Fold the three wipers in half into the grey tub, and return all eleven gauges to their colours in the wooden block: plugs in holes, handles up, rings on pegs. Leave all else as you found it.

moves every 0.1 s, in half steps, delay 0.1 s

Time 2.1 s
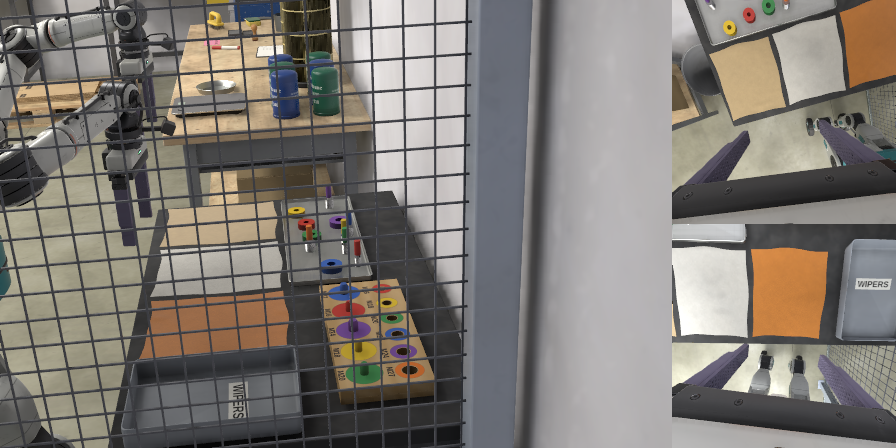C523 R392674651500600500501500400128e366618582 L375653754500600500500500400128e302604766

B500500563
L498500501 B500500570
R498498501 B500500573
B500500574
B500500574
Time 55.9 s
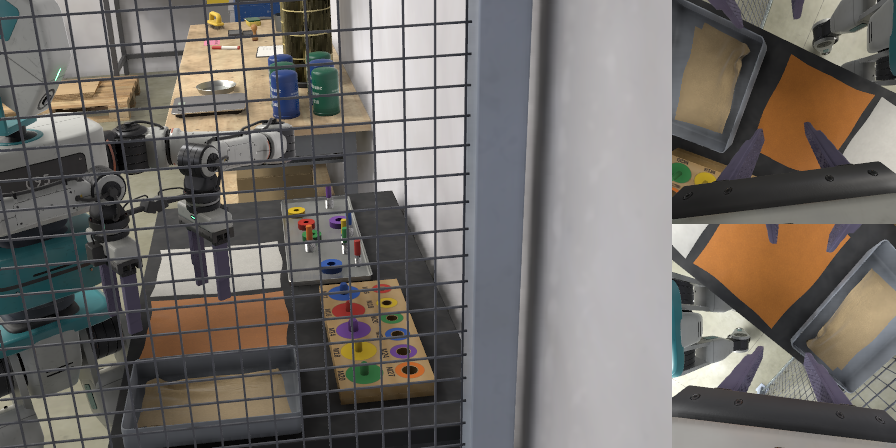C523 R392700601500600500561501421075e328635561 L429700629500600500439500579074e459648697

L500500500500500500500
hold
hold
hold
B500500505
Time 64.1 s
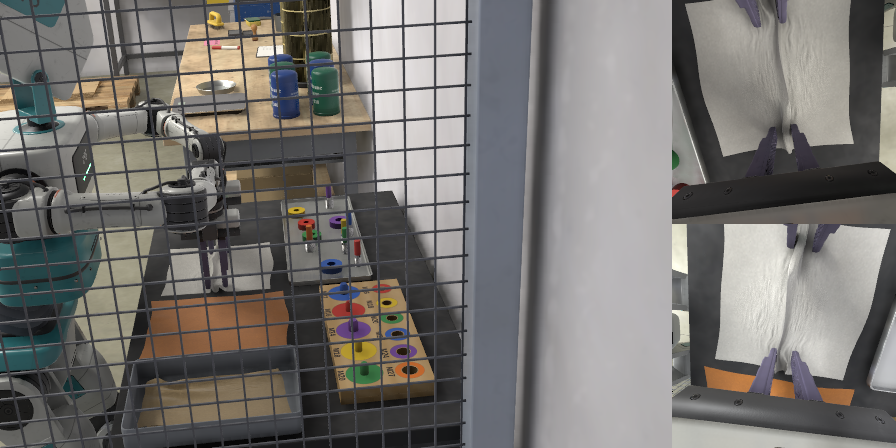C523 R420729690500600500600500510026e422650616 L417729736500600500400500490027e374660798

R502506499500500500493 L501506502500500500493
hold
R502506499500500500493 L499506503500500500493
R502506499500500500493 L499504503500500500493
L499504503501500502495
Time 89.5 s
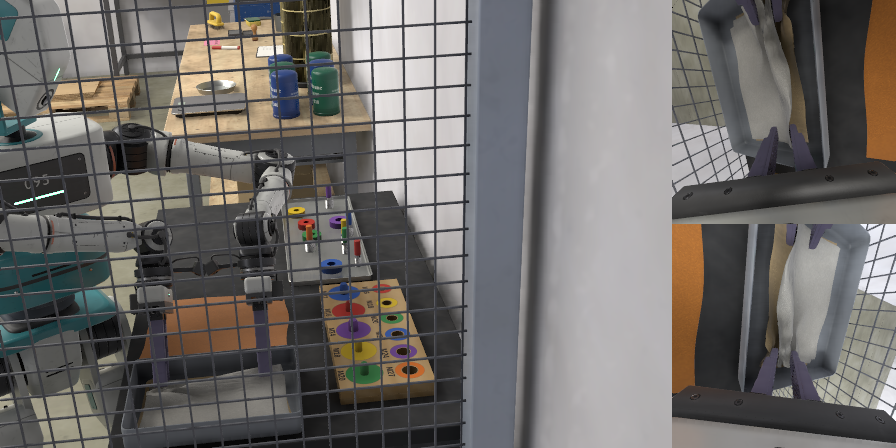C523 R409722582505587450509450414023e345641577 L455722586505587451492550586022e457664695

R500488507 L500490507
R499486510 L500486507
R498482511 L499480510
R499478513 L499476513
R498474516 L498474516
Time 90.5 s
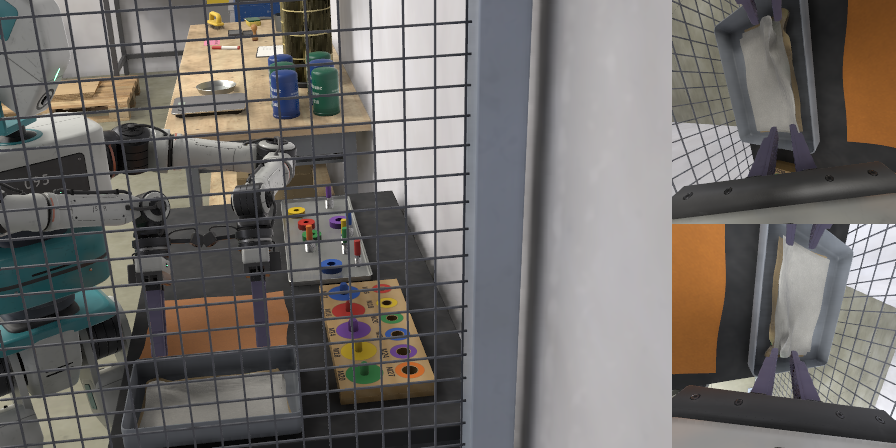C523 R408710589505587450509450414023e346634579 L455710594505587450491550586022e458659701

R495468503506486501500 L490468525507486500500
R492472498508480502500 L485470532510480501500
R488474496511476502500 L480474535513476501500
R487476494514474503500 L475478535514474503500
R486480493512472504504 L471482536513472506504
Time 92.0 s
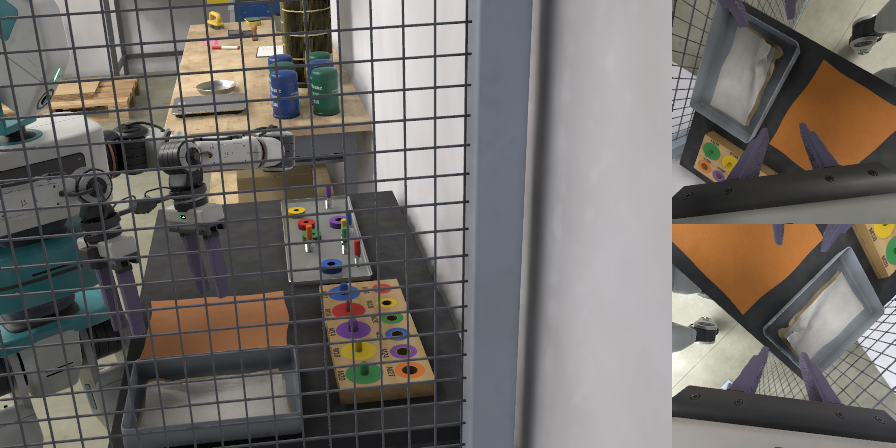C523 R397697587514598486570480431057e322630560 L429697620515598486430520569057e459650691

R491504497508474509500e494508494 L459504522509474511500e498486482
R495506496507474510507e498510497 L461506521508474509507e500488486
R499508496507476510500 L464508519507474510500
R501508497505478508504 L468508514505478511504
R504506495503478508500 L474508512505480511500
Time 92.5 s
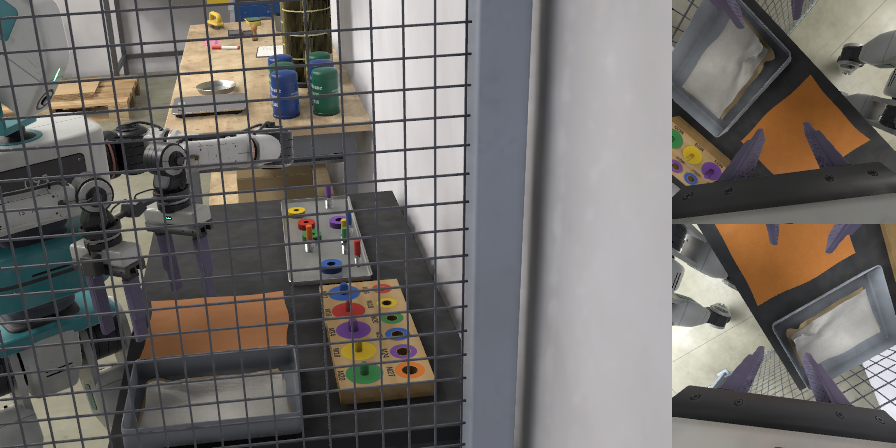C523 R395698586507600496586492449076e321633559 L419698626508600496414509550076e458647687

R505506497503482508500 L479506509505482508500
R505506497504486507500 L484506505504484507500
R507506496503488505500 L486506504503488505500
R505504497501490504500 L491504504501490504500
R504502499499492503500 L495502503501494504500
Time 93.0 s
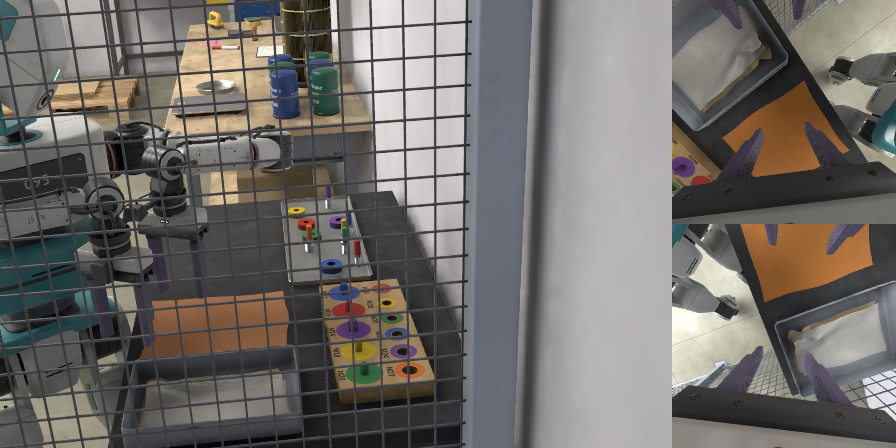C523 R397700585501600500593499463076e325635560 L414700628502600500407501537076e458648685

R504502499 L497502502501496502500
R502502499500498500500
hold
hold
hold
B500500504
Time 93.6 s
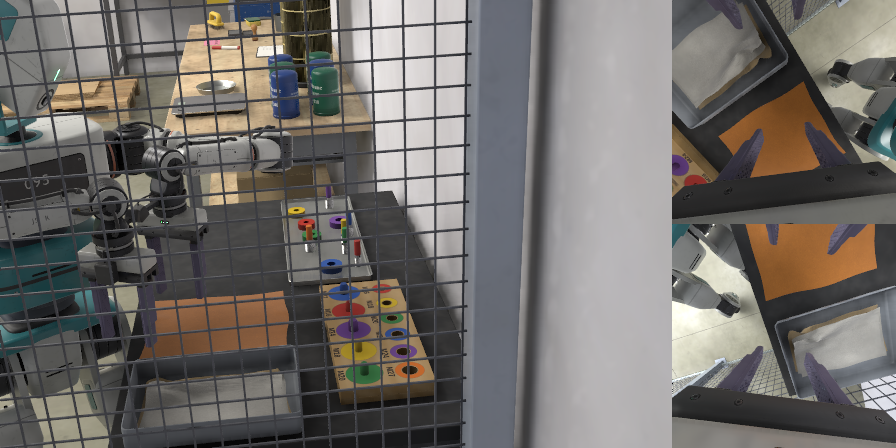C523 R397700585500600500594500466076e326636561 L413700628500600501406500535076e458648685

B500500515
L500500500 B500500530
R504500502 L501500502 B500500545
B500500557
L501500502 B500500565
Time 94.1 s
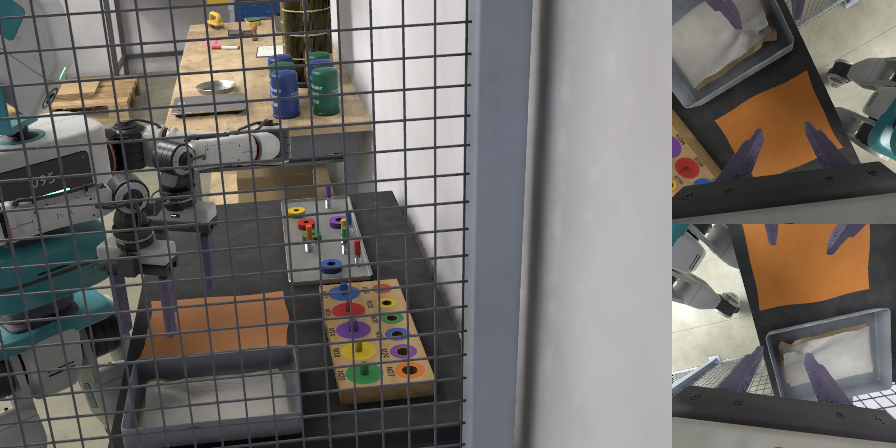C523 R406700593500600500597500476076e336636561 L417700638500600501403500524076e456648697

L501500502498498501500 B500500568
B500500568
B500500563
B500500555
B500500543
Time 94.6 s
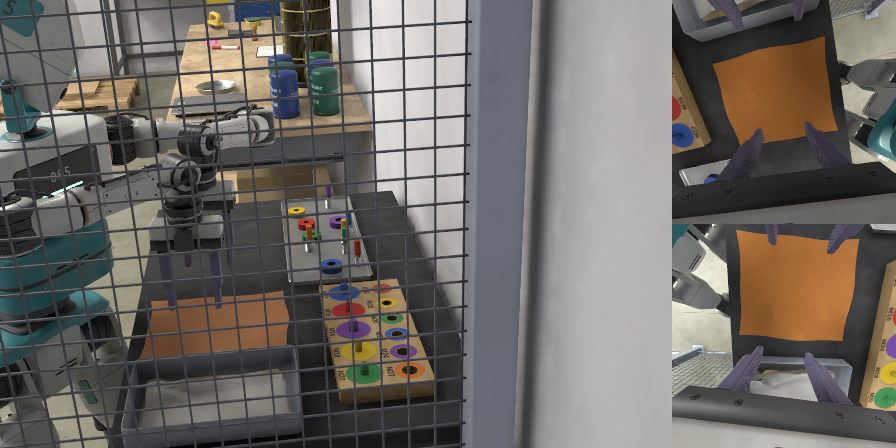C523 R424700616500600500600500501076e363636568 L423700662500600500400500499076e446648730

L499500498 B500500529
R499500498 B500500513
R498500497
L499500498
hold
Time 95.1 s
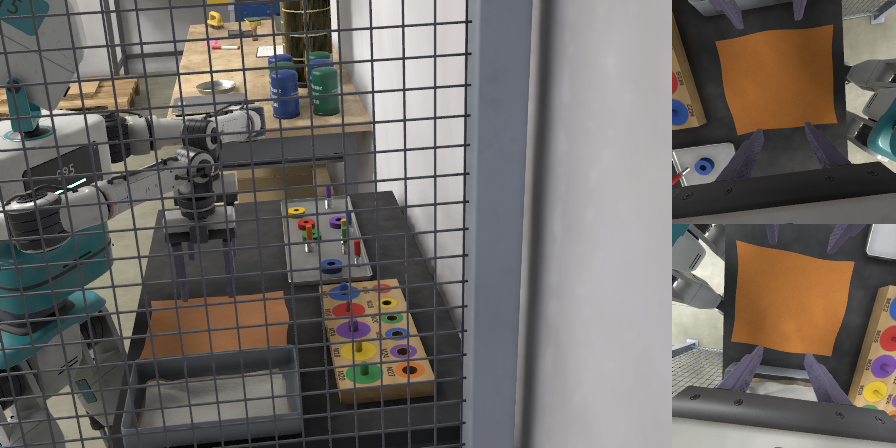C523 R427700623500600500600500508076e373636571 L424700669500600500400500491076e440648740

hold
R500504500 L500504500
R500510500 L500510500
R500520500 L500520500
R500530500500500500497 L501530502500500500497
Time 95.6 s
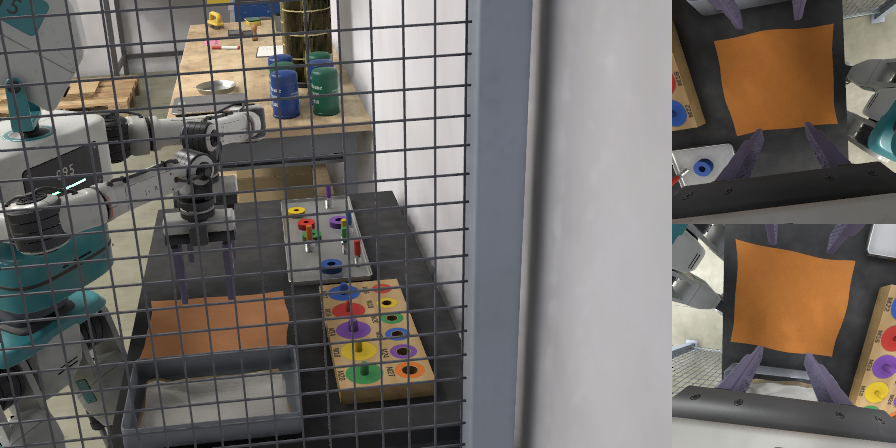C523 R427702623500600500600500508076e373637571 L424702669500600500400500491076e440650740

R502540499 L498540501
R502546499500498500496 L500546500
R500548500 L501548502
R500548500 L500548500500498500497
R500546500 L500546500
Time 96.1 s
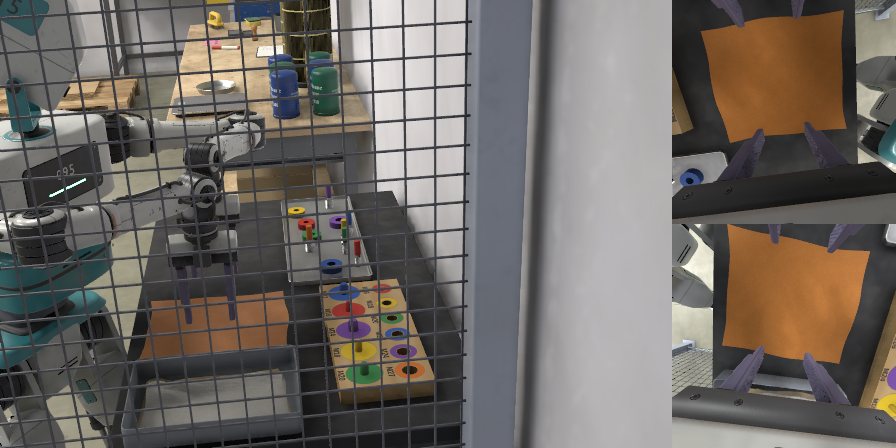C523 R427715623500600500600500509072e373644571 L424715669500600501400500491070e439656742

R500546500 L500544500
R500540500e500512500 L500538500
R500532500500498500497 L500532500
R500524500 L500526500
R500522500 L500522500
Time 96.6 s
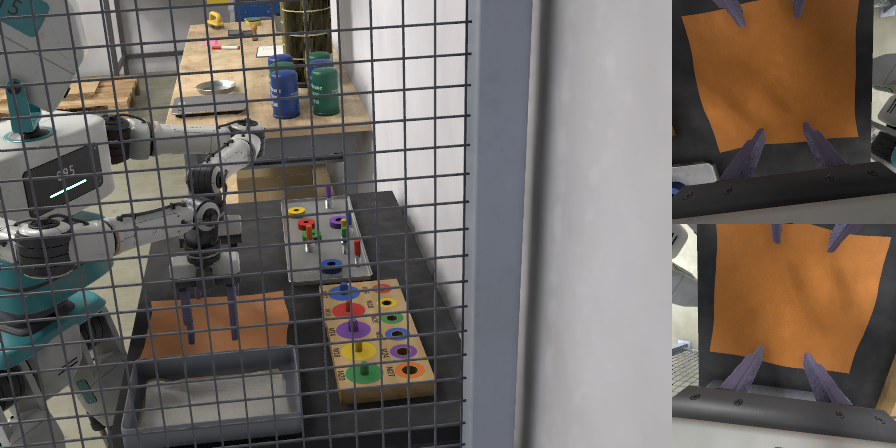C523 R427725623500600500599500510069e374648571 L424725669500600501400500490070e439660742

R502518499 L500518500
R500514500 L498512501
R500508500 L500508500
R500504500 L500506500
R500504500 L500504500
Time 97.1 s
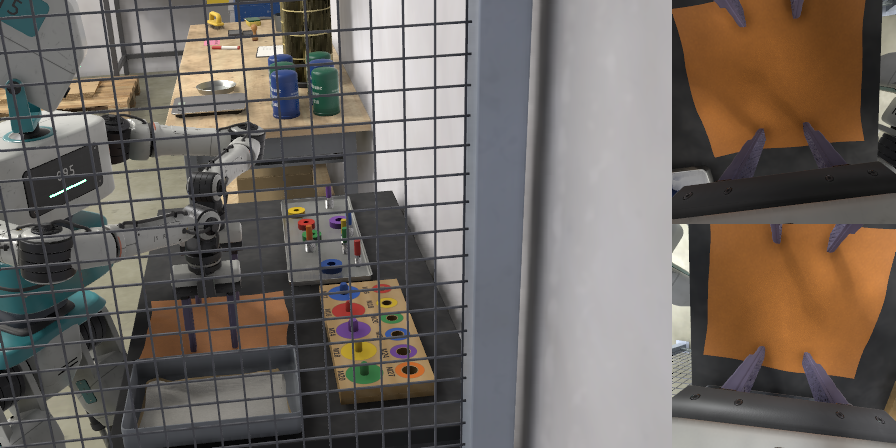C523 R427728622500600500599500510069e374650571 L424728669500600501400500490070e438662742

R500506500 L500506500
R500506500 L500506500
R500506500 L500506500
R500506500 L500506500
R500508500 L500508500
hold
R500510500
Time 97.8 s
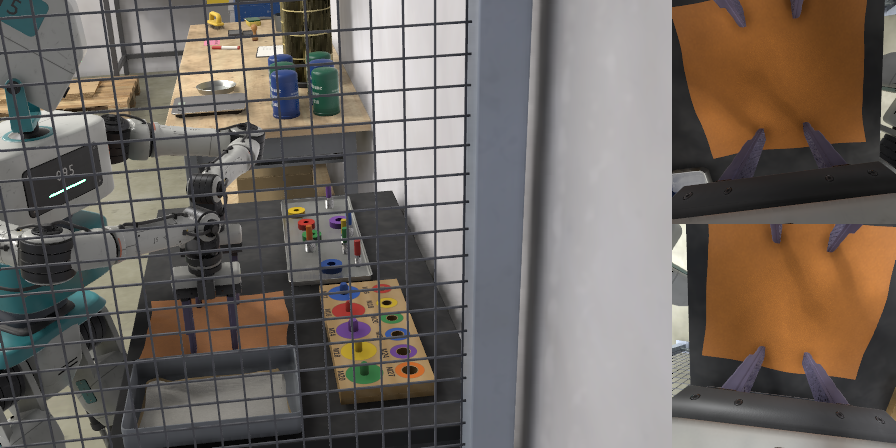C523 R427729622500600499599500510069e374651571 L423729669500600500400500490070e438662742

hold
R500510500502500499495 L500510500500500500494
hold
hold
R500510500500500500500
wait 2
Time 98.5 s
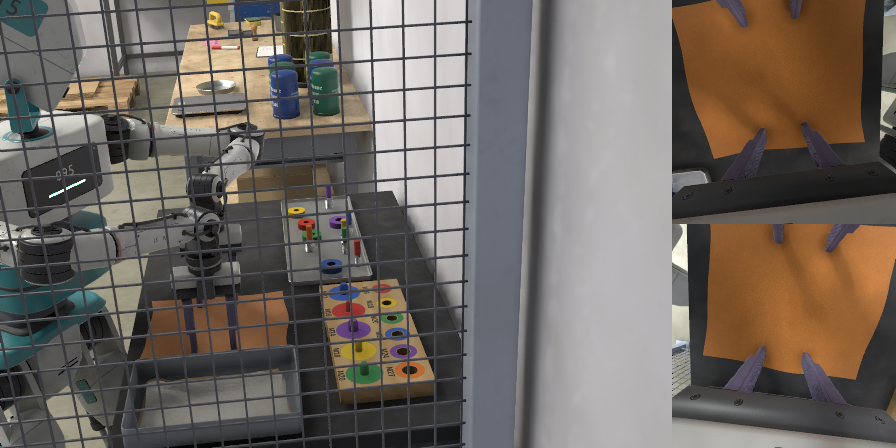C523 R427729622500600499599500510065e374651571 L423729669500600500400500491065e438662743

R503510501502500499493 L500508500500498500493
hold
R503508501500500500494 L503508501500500500494
hold
R500508500502500499493 L503508501500500500493
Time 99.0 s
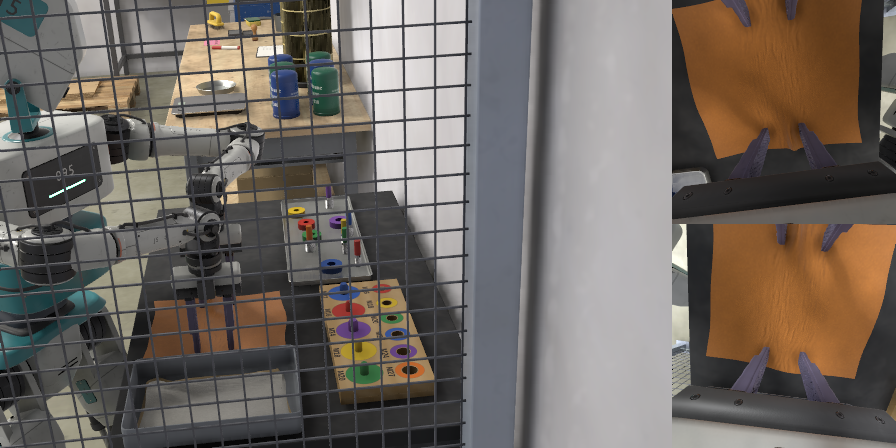C523 R427729623500600499600500510054e374651572 L423729669500600500400500490054e438662743

hold
R502508499500500500494 L501508502500500500493
hold
R503508501500500500494 L501508502500500500494
hold
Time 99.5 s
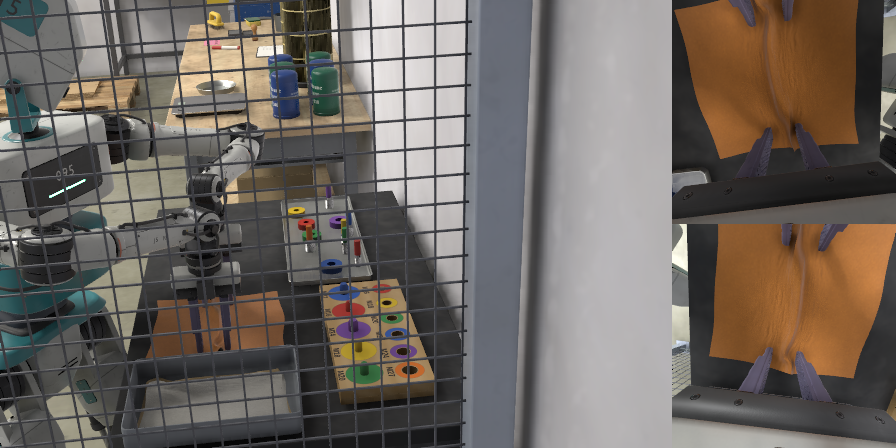C523 R427729623500600499600500510037e374651571 L423729669500600500400500490037e438662743

R502508499502500499493 L501506502500500500493
Le500494500
R502506499500500500494 L501506502500500500494
hold
hold
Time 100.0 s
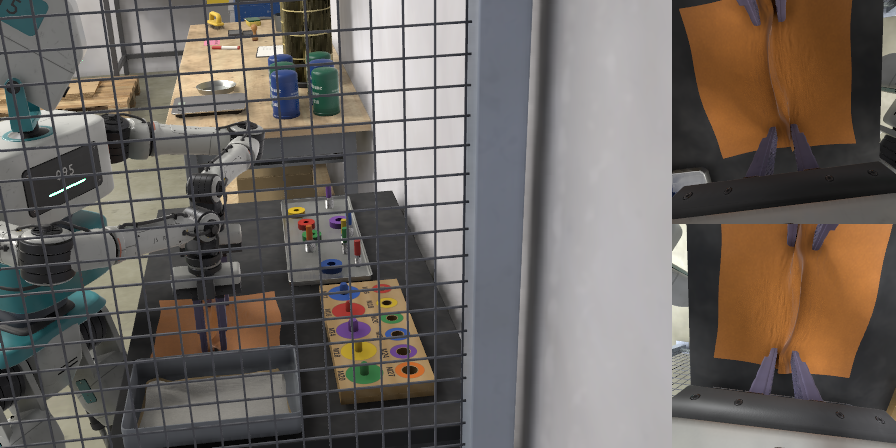C523 R427729623500600500600500510026e374651571 L423729669500600499400500490026e438661743

R502506499500500500494 L503506501501500502493
hold
hold
R500506500500500500493 L501506502502500499494
hold
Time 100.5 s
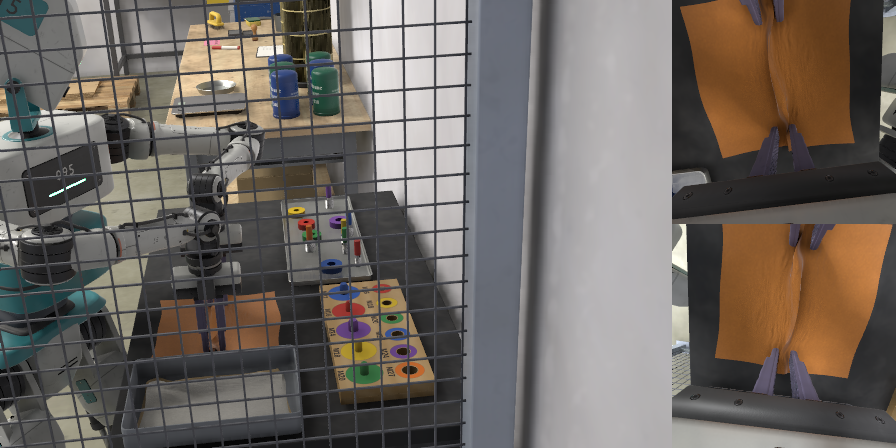C523 R427729623500600500600500510015e374651571 L423729669500600500400500490015e438661743

L501506502500500500500
R500506500500500500493 L501506502500500500493
R500506500500500500493 L501506502500500500493
R502506499500500500494
R502506499500500500494
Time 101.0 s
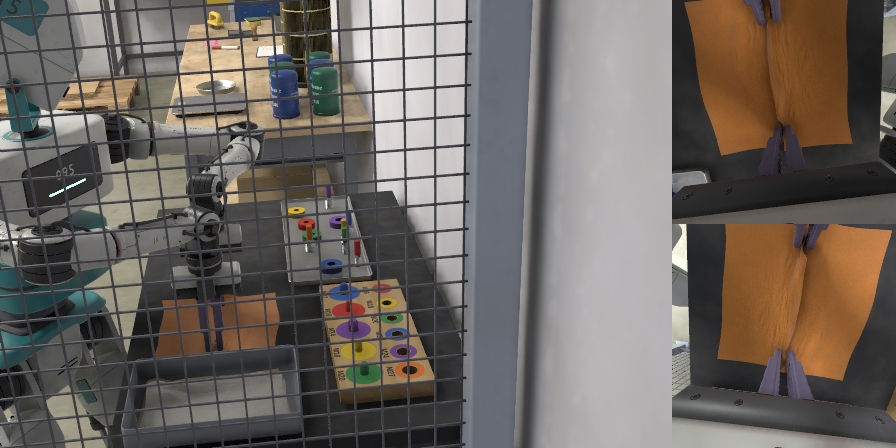C523 R427729623500600500599500510010e374651571 L423729669500600500400500490007e438661743

R502506499500500500495
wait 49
R502504499500502500500 L501502502
R502500499500504500500 L501500502503502501500
R501496497 L501494502503502501495
R501490497 L501488502
R500482500 L500482500
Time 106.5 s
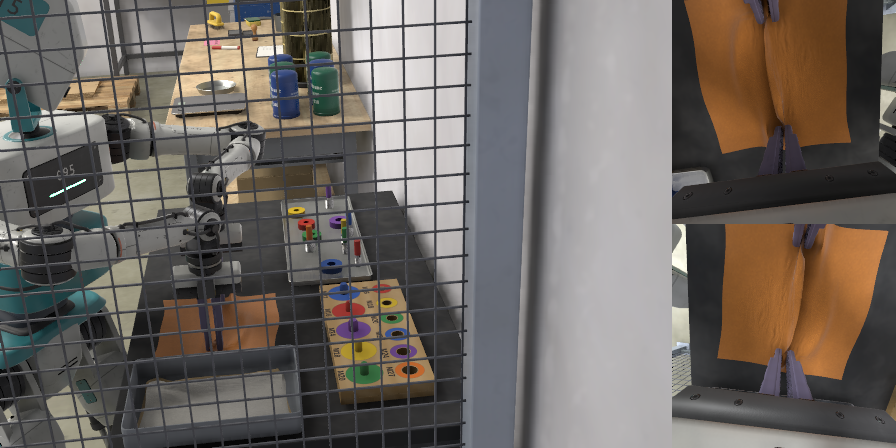C523 R427728622500600500600500509010e374650571 L424728669500600501400500491005e438661742

R500476500 L500476500
R500470500 L500472500
R500466500 L500468500
R500464500 L500464500
R500460500 L502458499
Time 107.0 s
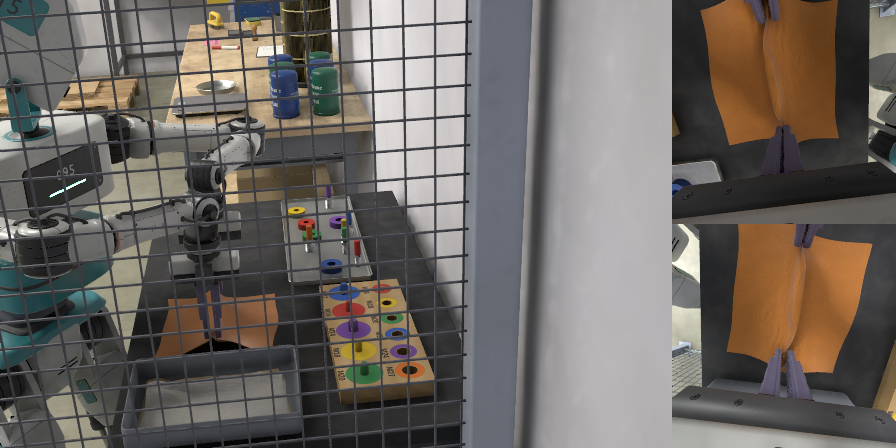C523 R427719622500600500600500508010e373646571 L424719669500600501400500491002e439657742

R502454499 L502454499
R502450499500502500500e497470499 L502452499500502500500
R496450501501512494500e493468493 L512450500499510496500
R488450500501520490500e482468480 L522450500501520490500
R483452499501526490500 L526450500500526488500
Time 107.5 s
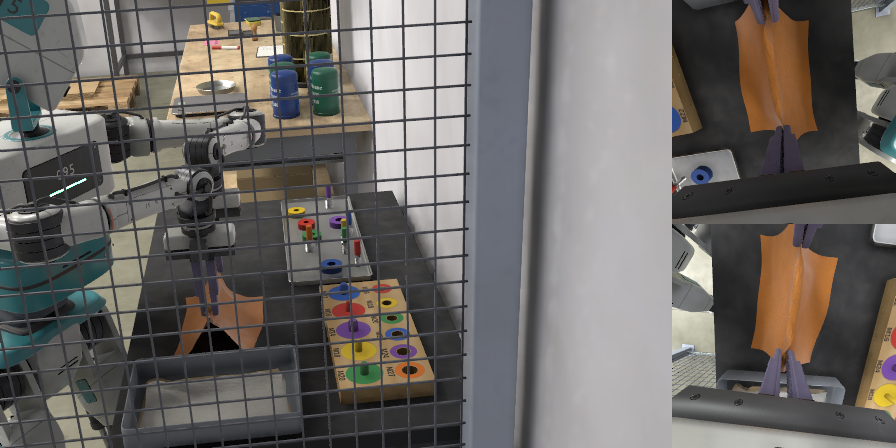C523 R426706623504600500600496500010e371638568 L426706669504600500400504499002e440651741

R483452499500528488500 L529452497498530487500
R487454502498530487500 L532454498500530486500
R488454503497530488500 L536456496498528487500
R489456502497528488500 L536458493497528488500
R493460504497528488500 L538458492496530486500
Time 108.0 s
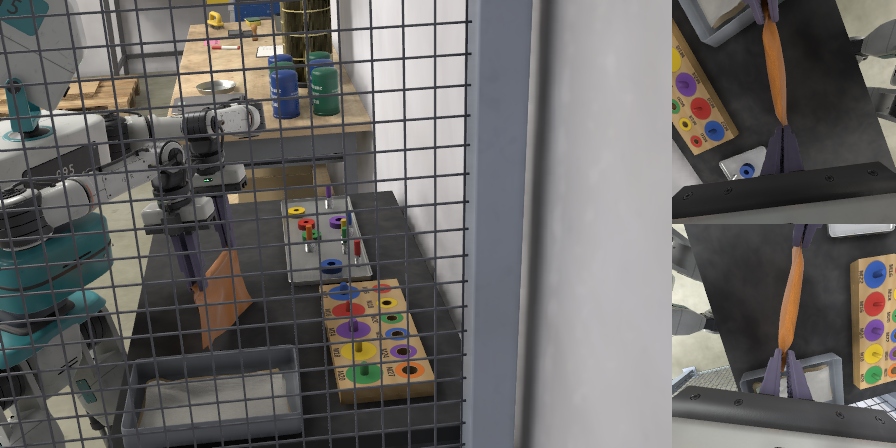C523 R423694623515599496596484475010e368632566 L434694668514599496404515524002e440646741

R494462506495530489500 L539460491496530486500
R497462507495530489500 L543464489496528486500
R501466509494528487500 L544466488494528487500
R504468509492528488500e504462528 L546468486493530486500e494490520
R507470510493530490500 L548470485491530487500e492492520
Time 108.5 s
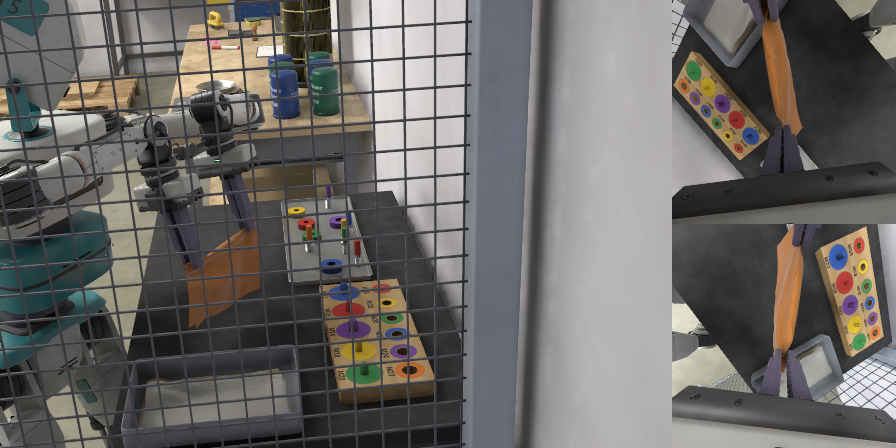C523 R422683625525595484581470449010e367621571 L447683664525596485419529550002e438643745

R512472511493530490500 L549472484492530488500e493498519
R517478511491528489500 L553476482491528489500
R519480511491528489500 L554480481491528489500
R521482510492526491500 L553484482492526491500
R523486509492522491500 L548486483492524491500
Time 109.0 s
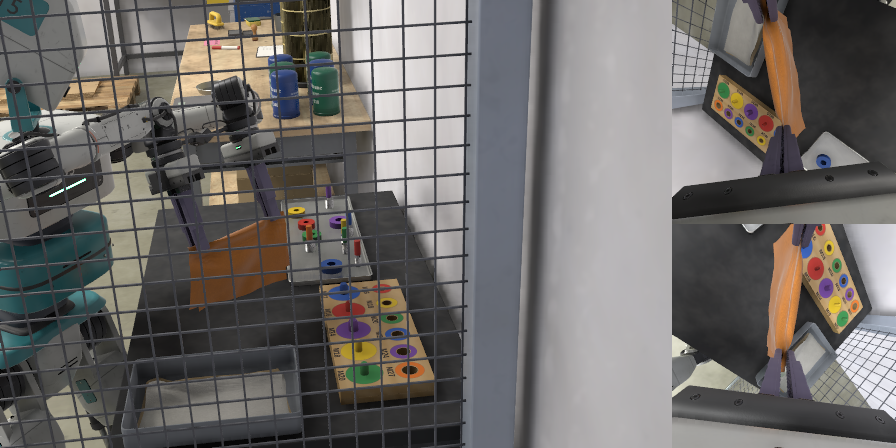C523 R426677628528592471563460433010e371615580 L460677660528592472436539566002e437643748

R523492509491520494500 L544490483490522492500
R523492509494518494500 L541492485491518494500
R520494508494516494500 L536496486494514494500
R518496505495512496500 L530496487495514496500
R515498505495510496500 L525498491495512496500
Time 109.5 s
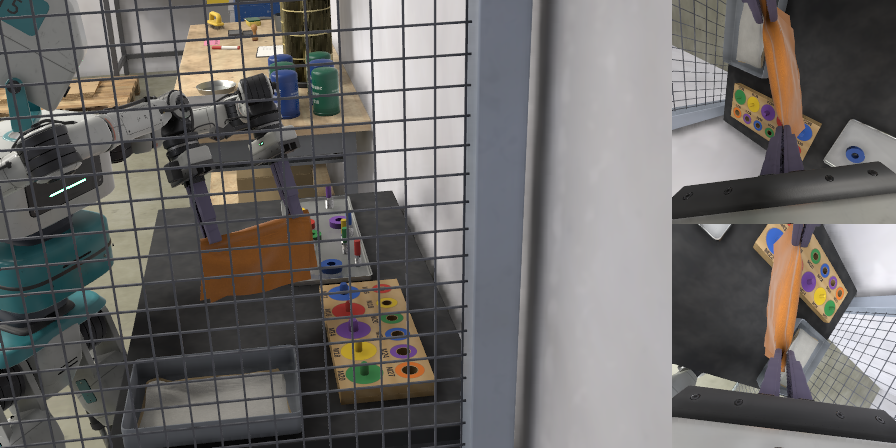C523 R432675630526588460548452426010e375614592 L471675656526588461451547573002e437645749

R512500504496508498500 L519498492496508498500
R509500503497506499500 L513498494496504498500
R506500501 L508500497499502498500
L504500499
hold
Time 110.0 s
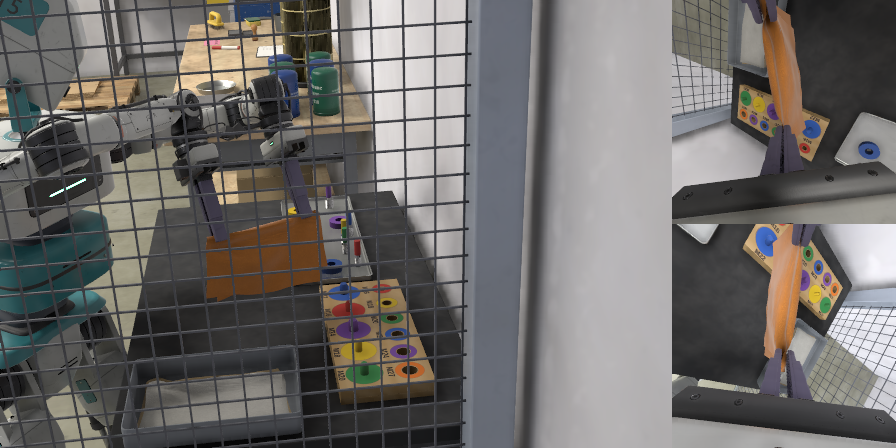C523 R435674631525587457543450425010e376614597 L475674654525587457456550575002e437646749

hold
hold
hold
B500500497
B500500487
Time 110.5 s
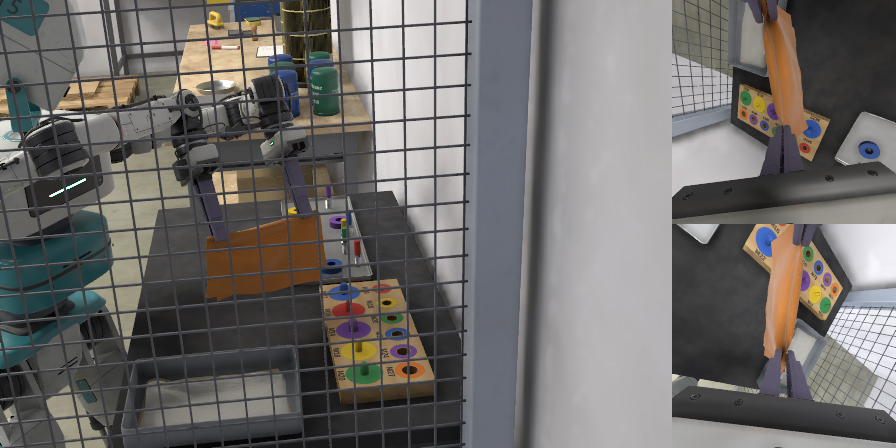C523 R435674631525587457543450425010e376614597 L475674654526587457456550575002e437646749

B500500473
R501500497 L498500497500502500500 B500500458
R499500496500502500500 B500500445
L499500496 B500500436
B500500432
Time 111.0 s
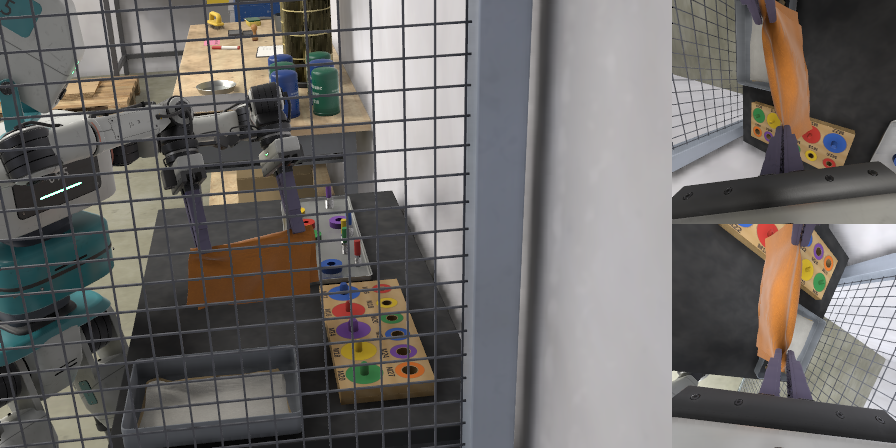C523 R426674612517587453529450418010e362614589 L470674628517587453470550581002e449646728

B500500432
B500500436
B500500445
B500500457
L501500502 B500500471
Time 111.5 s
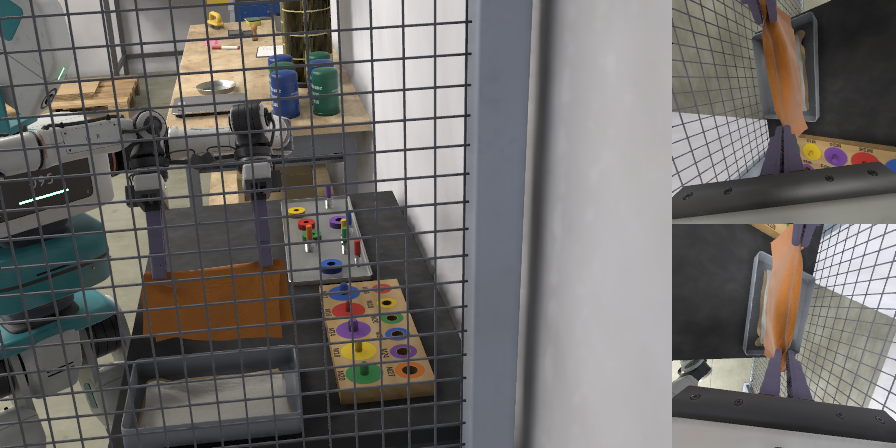C523 R410674591506587450510450414010e343614583 L456674597506587451489550586002e458646699

R501500502 L502500503 B500500486
R502500503 L503500505
hold
hold
hold
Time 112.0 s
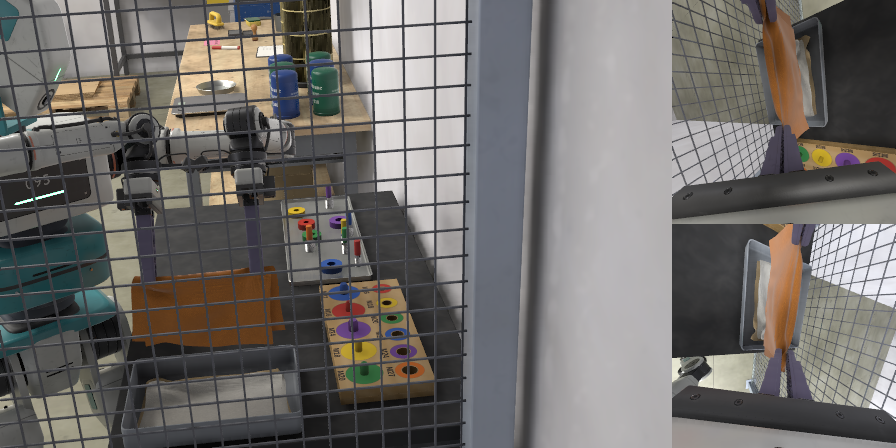C523 R408674590505587450508450414010e341614583 L455674595505587450491550586002e459646696

hold
hold
hold
hold
hold
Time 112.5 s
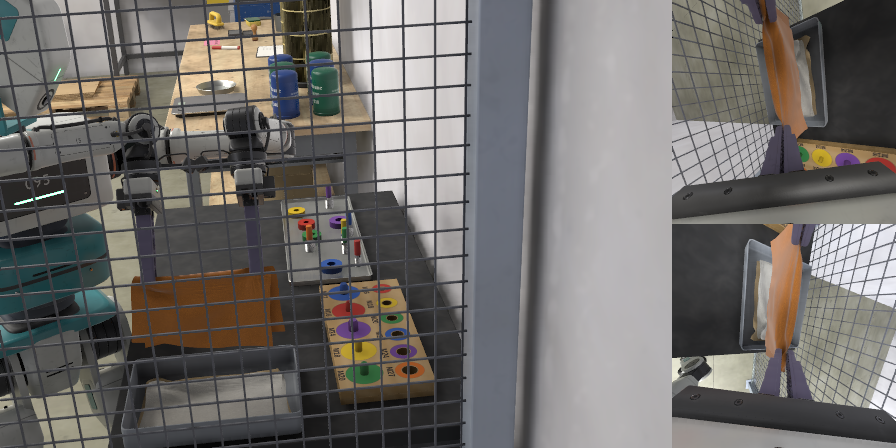C523 R408674589505587450508450414010e341614583 L455674594505587450492550586002e459646696

hold
hold
hold
hold
hold
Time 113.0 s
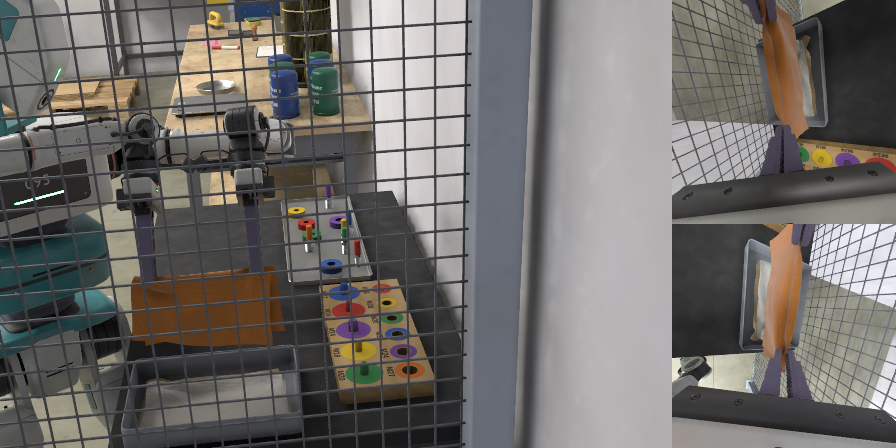C523 R408674589505587450508450414010e341614583 L455674594505587450492550586002e459646696

hold
hold
hold
hold
hold
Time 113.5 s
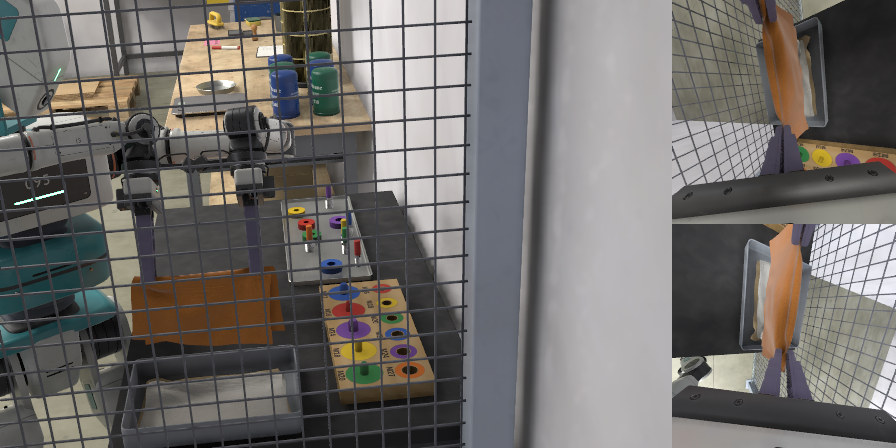C523 R408674589505587450508450414010e341614583 L455674594505587450492550586002e459646696

hold
hold
hold
R501502494 L501500494
R503502486 L503502486
R504504473 L502504474
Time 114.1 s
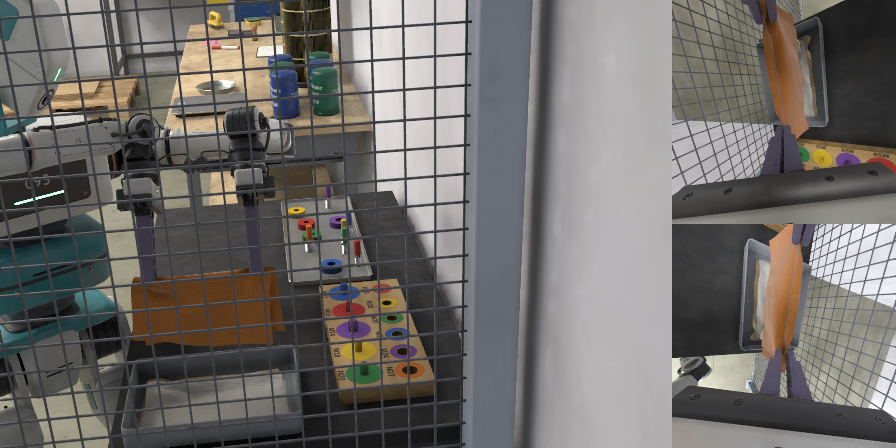C523 R408675588505587450508450414010e341614583 L455674593505587450492550586002e459646695

R505504463 L506506465
R505506456 L506506455
R507508452 L506508451
R508510447 L507510445
R509512444 L509512444
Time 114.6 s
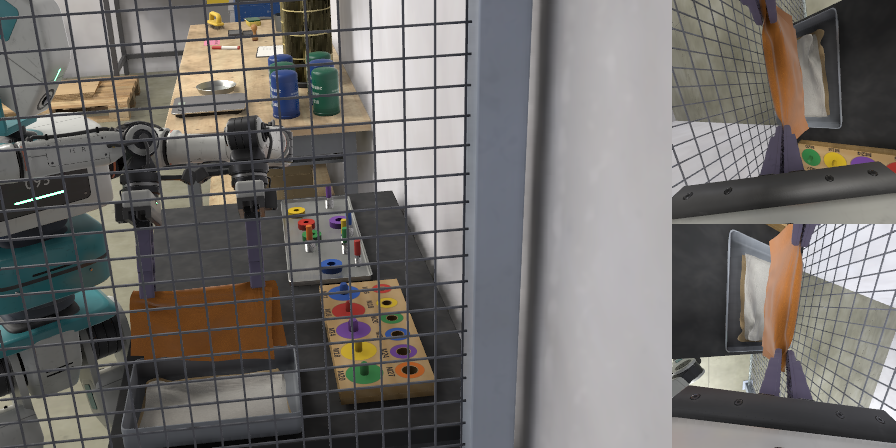C523 R410676577504587450508450414010e339616579 L456676582505587451492550586002e458646686

R507512445 L507512445
R505512446 L505512446
R506514451500498500500 L506512451
R505514453e492506488 L506514455
R505516461 L504516459
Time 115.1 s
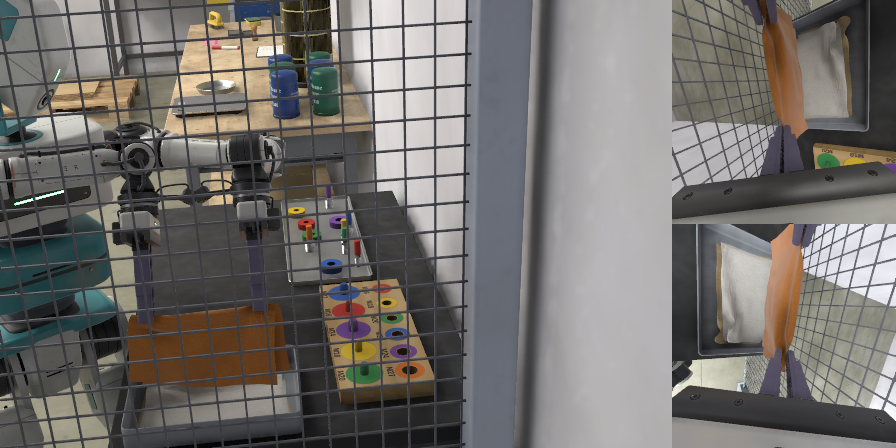C523 R412681561504587451509450414010e336620574 L458680566505587451492550586002e454647671

R503516465 L505518463
R502518467 L504518469
R503516472 L503518472
R502518477 L502518477
R502520482 L502520482
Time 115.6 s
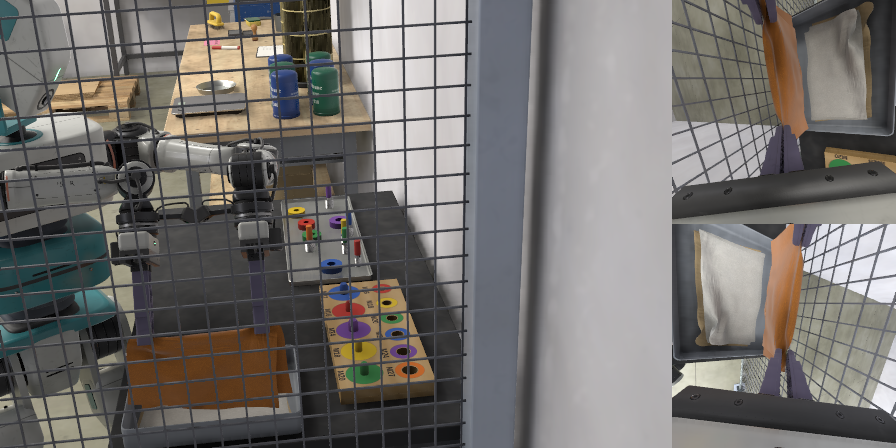C523 R412685554505587451509450414010e336623572 L459685558505587451492550586002e451648664

R501522487 L502522484
R501522490 L500522488
R501522494 L499522496
R500522500 L500522500
R499522506 L501522504
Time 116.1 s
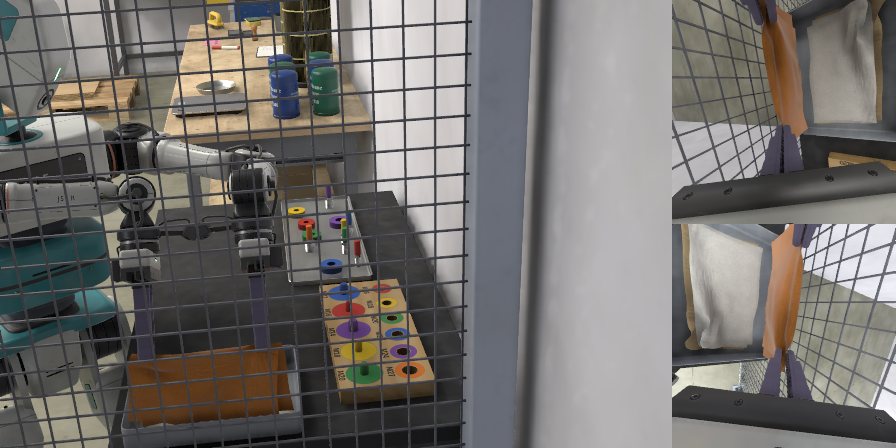C523 R413691551505587450509450414010e336627570 L459691555505587450492550586002e450650662

R498522508 L501522509e507504514
R499522513 L500522514
R499522517e505502504 L497520517
R497520521 L497522521
R498518526 L498520526
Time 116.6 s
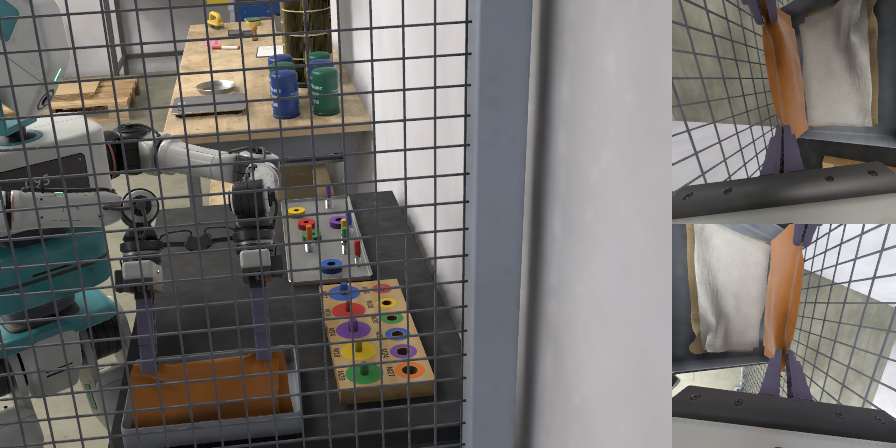C523 R412697555505587450508450414010e337629570 L459698559505587450492550586002e452654667

R499520527 L499518527
R498520530 L497520528
R496522531 L496522531501500502500
R496522531 L496522531
R496522531 L496522531
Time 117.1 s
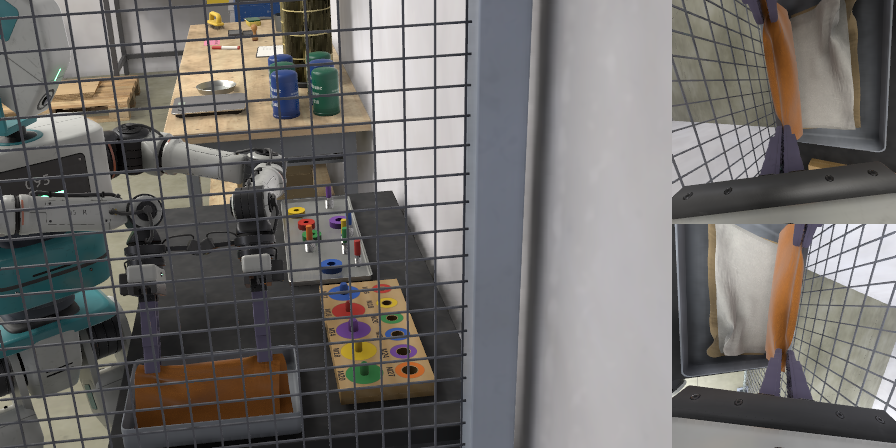C523 R412703563505587450509450414010e339631571 L458703568505587450491550586002e455657675

R496522531 L498522530
R497524528 L498522530
R497524528 L497524528
R496524527 L496524527
R498524526 L498526526
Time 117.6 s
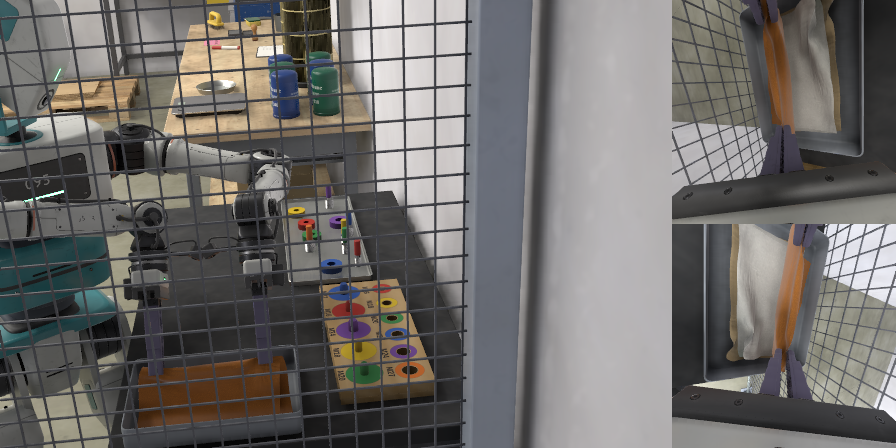C523 R411709570505587450509450414010e341634573 L457709575505587450491550586002e456659682

R498524526 L498524526
R497524524 L497524524
R497522521e508504509 L498524523
R500522522 L499524520
R498520523 L500522522
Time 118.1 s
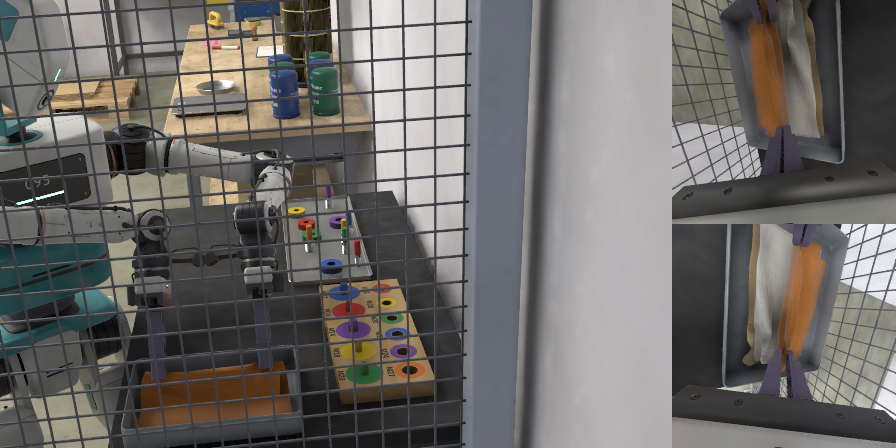C523 R410715577505587450509450414010e343636575 L456716581505587450491550586002e457662689

R497518521 L497520521
R497518521 L497518521
R497516521 L499514520
R499512517 L498512518
R500510514 L498512516
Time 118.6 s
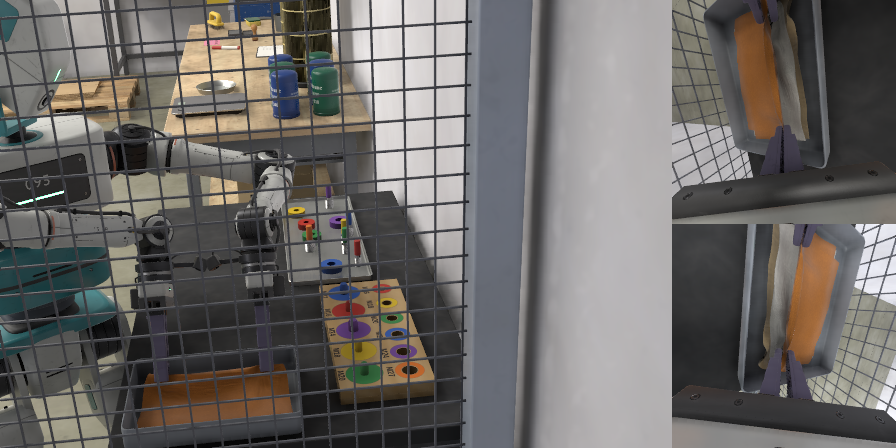C523 R410721583505587450509450414010e346639578 L456721588505587450491550586002e457664696

R498508511 L499508510
R498506508 L500504507
hold
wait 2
R500500500500500500510 L500500500500500500514
hold
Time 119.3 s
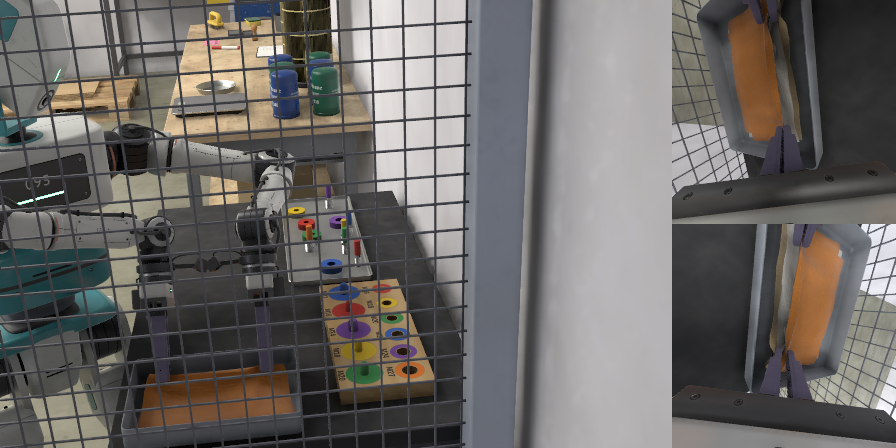C523 R409722585505587450509450414010e347640578 L456722589505587450491550586002e457664698

hold
hold
hold
R500498500
R500498500500500500508 L500500500500500500508
hold
